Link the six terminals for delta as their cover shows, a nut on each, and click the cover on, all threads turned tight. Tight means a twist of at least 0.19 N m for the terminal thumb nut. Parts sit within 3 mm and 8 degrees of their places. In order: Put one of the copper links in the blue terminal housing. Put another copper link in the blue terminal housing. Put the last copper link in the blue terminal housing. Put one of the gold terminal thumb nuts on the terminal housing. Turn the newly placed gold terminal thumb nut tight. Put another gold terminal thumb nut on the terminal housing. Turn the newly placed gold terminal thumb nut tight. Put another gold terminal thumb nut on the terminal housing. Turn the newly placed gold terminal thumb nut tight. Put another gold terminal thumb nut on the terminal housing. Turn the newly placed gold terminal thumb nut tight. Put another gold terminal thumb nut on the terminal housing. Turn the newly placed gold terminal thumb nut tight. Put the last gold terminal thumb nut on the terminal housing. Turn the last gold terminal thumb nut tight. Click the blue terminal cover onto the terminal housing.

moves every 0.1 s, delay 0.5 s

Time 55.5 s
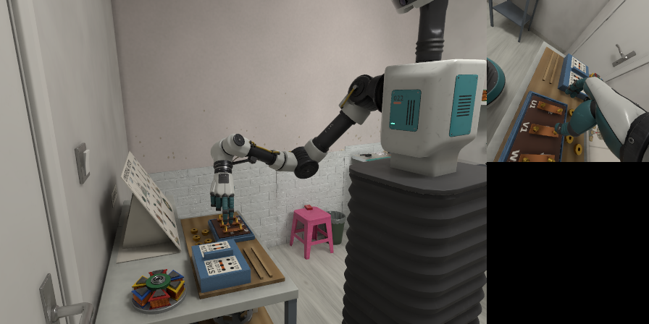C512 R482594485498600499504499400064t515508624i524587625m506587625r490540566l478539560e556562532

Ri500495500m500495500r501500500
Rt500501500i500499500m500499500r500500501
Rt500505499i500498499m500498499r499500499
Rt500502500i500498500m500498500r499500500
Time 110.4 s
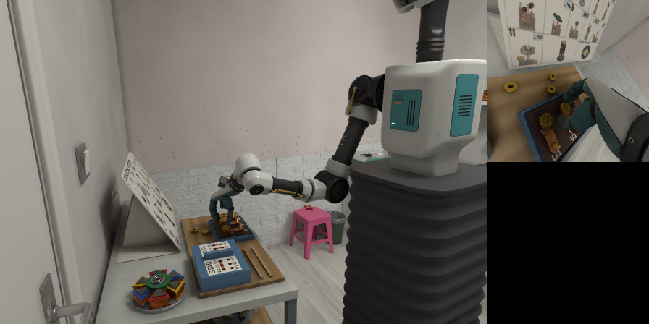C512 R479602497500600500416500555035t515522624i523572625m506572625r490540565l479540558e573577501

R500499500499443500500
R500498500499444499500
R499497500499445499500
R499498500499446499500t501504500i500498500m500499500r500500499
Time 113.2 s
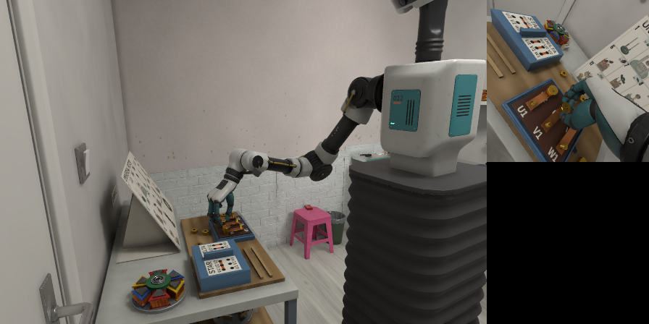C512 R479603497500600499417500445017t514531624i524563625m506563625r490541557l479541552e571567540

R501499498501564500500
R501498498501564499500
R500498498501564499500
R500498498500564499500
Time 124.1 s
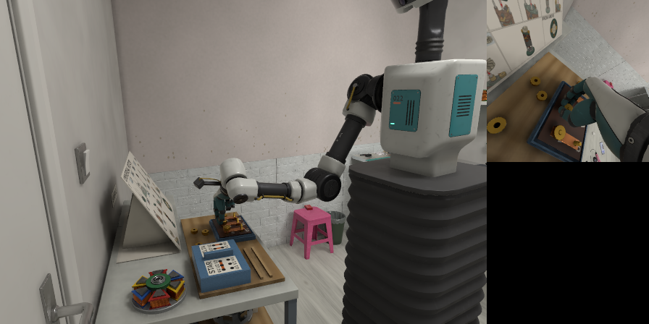C512 R478603497499600500475500597006t523539622i523556624m505565625r490543556l478542551e562570491

R503499498499500499500
R503498498t493496501i500506501m500498499r500499502l500500501
Rt493487502i501512501m500504499r500498506l501498505
Rt493483502i501515501m500507500r500498509l501497506
Rt493483501m501507499l501498506
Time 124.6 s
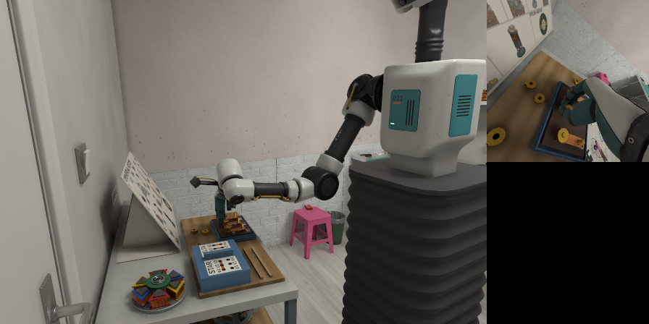C512 R478603497499600500483499599003t523541622i523555624m506564626r490543556l478542551e561569490

Rr500500504l500499504
R501498500500495500500t499499500i500499500m500499500r500500502l500500502
R500498501500483500500t500503500l500500501
R501498500500470500500m500497500
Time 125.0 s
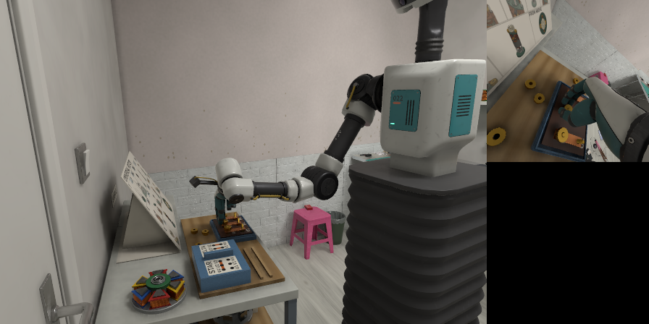C512 R478603497500600500484500599017t520533624i523564625m506567625r490541560l478540554e560569490

R502498500500463501500
R503497500500466501500t500505500i500495500m500495500
R502498500500478501500t500504500
Rt500504500i500494500m500495500
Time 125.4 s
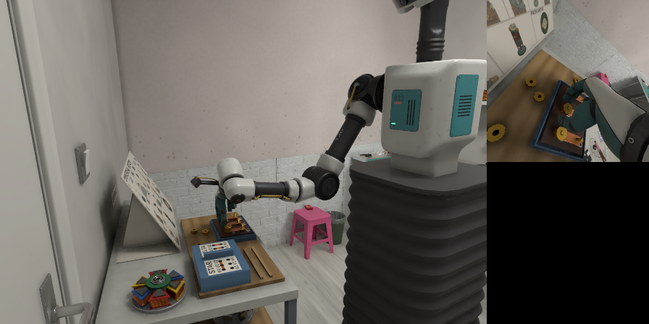C512 R479603497500600500480500598034t515522624i524570626m506571625r490540565l478539559e561569490

Rt500499500i500495500m500495500
Rt500503499i500499499m500499499
Rt500507498i500498499m500498499r500500498l501500499
Rt501512497i499497498m500497498r500500497l501500497
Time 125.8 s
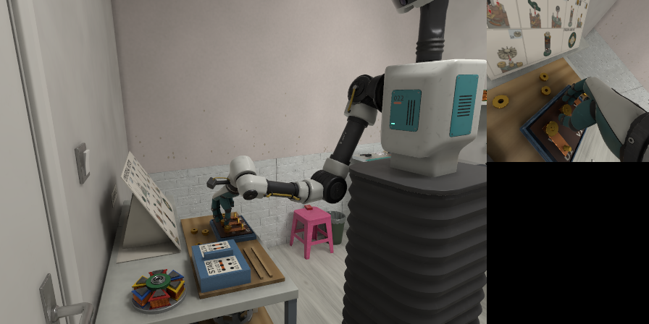C512 R479602497500600500440500580025t515526624i524567626m506567625r490540566l478539559e569575496

Rt501510498i499497499r500500498l501500498
Rt500504499i499500500m500499499r500500501l500501500
Rt500498500i501503501m500501500l500500502
Rt500496500i501505501m500503500
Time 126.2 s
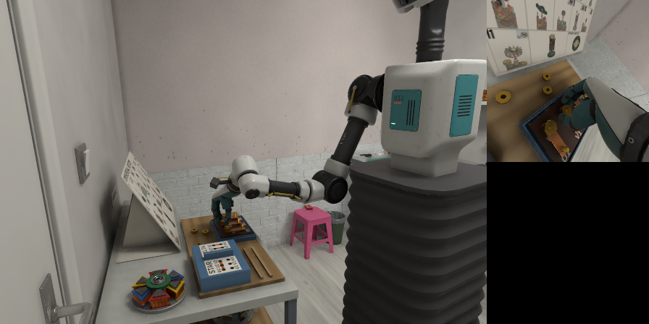C512 R479602497500600499437500578020t515527624i524562625m506563625r490540566l478539559e570575497

Rt500494500i501506500m500505500r500500501
R503498499t500492500i500510500m500508500
R505498499t500501501i500503501m500501501r500500501l500500501
R506498499t500506501i500498501m500496501
Rt500505500i500498500m500498500
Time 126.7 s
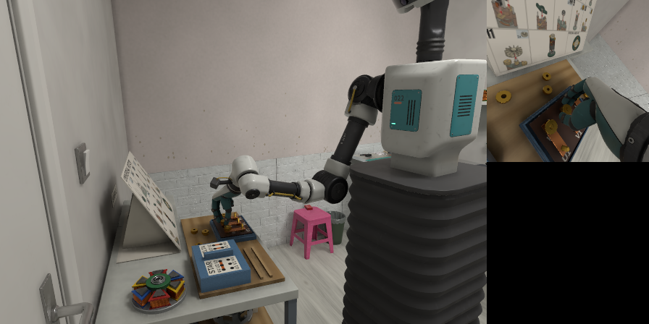C512 R479602497500600499437500578019t515528624i523561624m506564625r490540565l479539558e570575497

Rt500508498i500497499m500497499r500500499l500500499
R501499500t500506500i500495500m500495500r500499500l501500500
Rt500504500i500496500m500496500r500499500
Rt500497500i500496500m500501500
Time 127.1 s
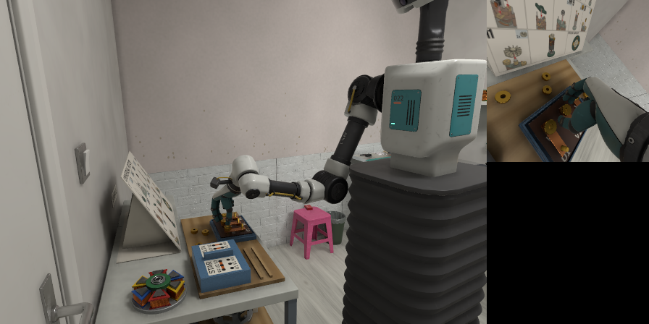C512 R480602497499600499437500578034t515521624i524570625m507571625r490540566l479539559e571576497

Rt500503499i500500499m500499499r500501500
Rt500508498i499498499m500496499r500501498l500501498
Rt500510498i499497499m500495499r500500497l500500497
Rr500500497
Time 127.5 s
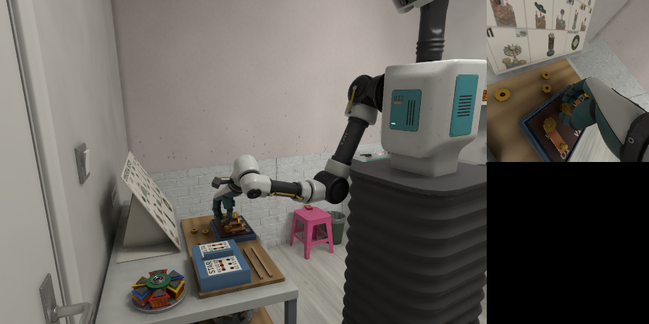C512 R480602497499600499437500578021t515530624i524565625m507566625r490540566l479539559e571576497

Rt501514496i499493498m499493497r500500497l500500497
Rt502520493i499490497m499490496r500500497
R501500500t502521493i499490497m499489496r500500497l501501498
R501501500500503500500i498490497r500500497l501501498
R501500500500511500500t502521493i498490497l500501498
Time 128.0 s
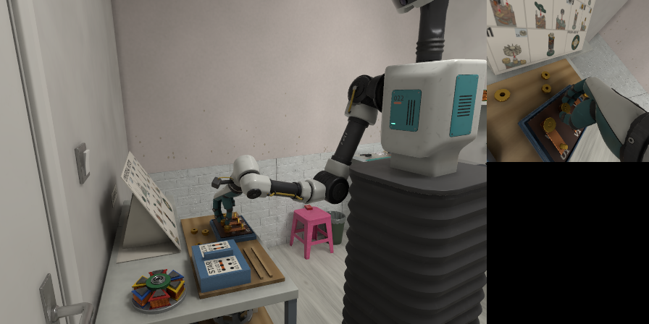C512 R480602497499600499437500578018t515530624i523563625m507565625r490540564l479539557e571576497

R501500499500520499500t502524491i498489496m500489495r500501497l500500498
R501500499500525499500t503527490i498488496m500488495l500500498
R501500500500526499500t504529488i498487495m500486494l500501498
R502500500500526500500t506528489i498488496r500501499
R502500500500523500500t508527489i498490496m499486494
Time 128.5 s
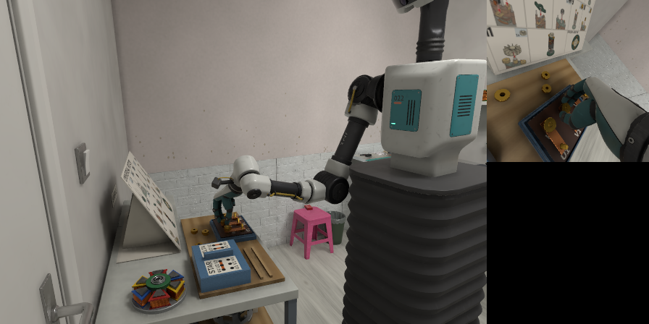C512 R480603497499600499438500578016t516531624i524562625m506563625r490540560l479540554e571576497

R503500500501514500500t510526490i498492497m499487494r499501499
Rt512524492i498493498r499501499
R503500500500502499500t513522492i498494498m499487495
Rt514522493r500501499
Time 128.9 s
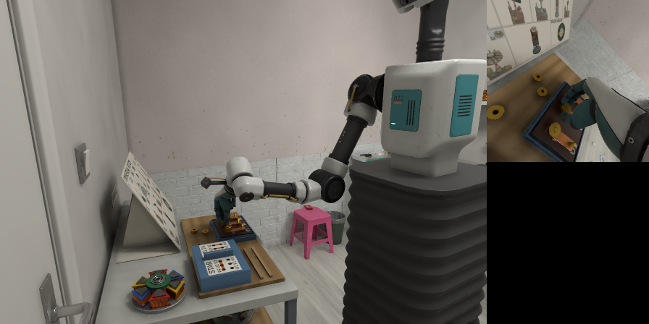C512 R480603497500600499463501593015t511531624i524560624m506564625r490541557l479541552e566573493

Rt514521493m498487495
R503500500t512519494i498495498m498488495r500501500
R504499500t500508497i500498499m500495498
R504498500t493499499i501501500m501501500r500499500
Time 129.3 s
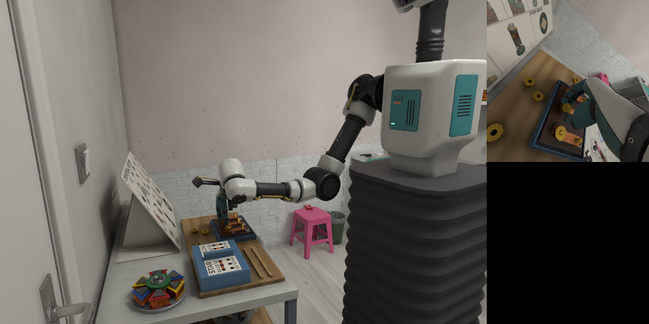C512 R480603497499600500482500598015t508532623i524560624m507565625r490542556l478541551e562570490

Rt493497499i501503500m501503500r500499500
R504498500500500500500t495496500i500505501m500504500
R503494500t499491500i500510501m500508500r500499502l500499502
R502490499t503492501i500511501m499504500r500499506l500498505
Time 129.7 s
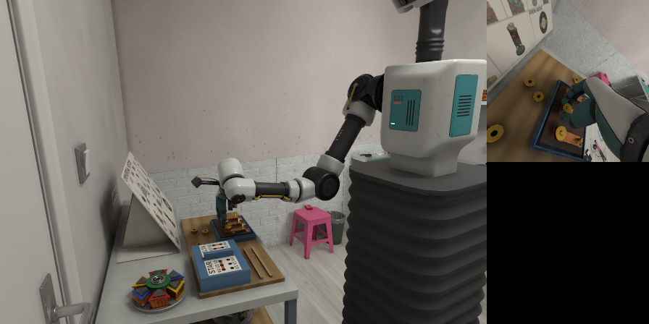C512 R479603497500600500483500598015t517532624i523559624m506565625r490543556l478541551e561570490

R494486498500499500500t504495500i499507500r500499505l500499504
R486485497500498500500t503499500i499502500
R472489496500496500500t502501500r500500502l501500502
R460495495500494500500i500499500r500500502
